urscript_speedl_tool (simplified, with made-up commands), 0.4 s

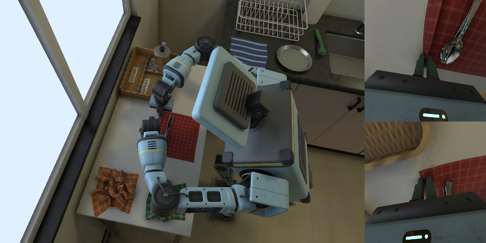R -20 1170 713, -1 100 0, 98 1 -19, 8. L -58 1170 519, 0 100 1, 98 0 -20, 8. Base. Camera 1183, 6 87 50, 100 -7 0

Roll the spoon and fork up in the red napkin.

right: speedl(in_tool([-0.001, 0.003, 0.000, 0.00, 0.00, 0.00]), a=5)
right: rq_move(237)
left: speedl(in_tool([0.000, 0.003, 0.000, 0.00, 0.00, 0.00]), a=5)
left: rq_move(236)
set_base([0.000, 0.000, 0.000])
